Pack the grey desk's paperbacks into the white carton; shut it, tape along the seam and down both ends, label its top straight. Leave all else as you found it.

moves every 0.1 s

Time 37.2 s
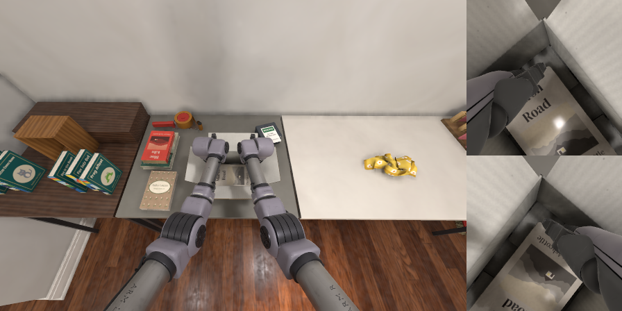C558 R506689347422563501563578499025t556604575i530640601m505648607r480640603l456620589e528624265 L491689347578562498562422498026t556396574i530360601m505351607r480359601l456377585e466623266 E500558

R503500499i499493506m500500501r500498500 L497500499i499507506m500504504
Rm500504496r500500497 L499500499i499506505m500501500r500501502
Ri499497503m500505495r500502496 Li500504504m500499499r500499500
Ri500498502m500504495r500505495 Li500503503m500498498r500498498
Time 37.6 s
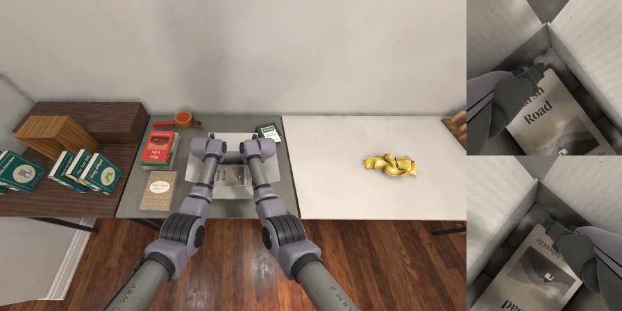C558 R506689347421561502561579499026t556604575i530638603m505652604r480641601l456620589e529625264 L490689347579561498561421498025t556396574i530362602m505352607r480359602l456377585e465624266 E500558

Ri500498501r500503498 Li500501500m500496496r500497496
Ri500499501r500502499 Li500499499m500496495r500496496
Ri500500499r500501499 Li500501501r500497497
Ri500502498 Li500499499
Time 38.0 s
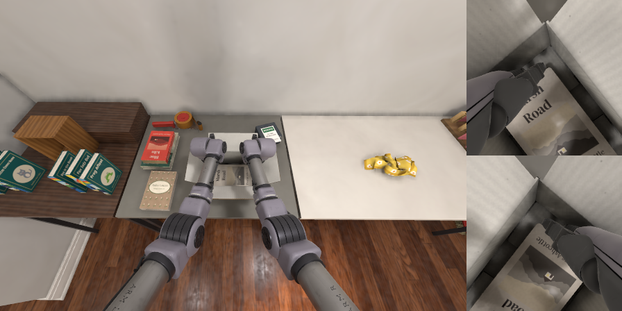C558 R506689347421561502561579499027t556604575i530639601m505653602r480644598l456620588e529625264 L491689347579561498561421498027t556396574i530360601m505347603r480356598l456377585e465624266 E500558

Rr500501499 Lm500499499
Li500499499
Ri500502498 Li500499499
Ri500502497 Li500498498
Ri500502498 Li500498498
Rm500500501
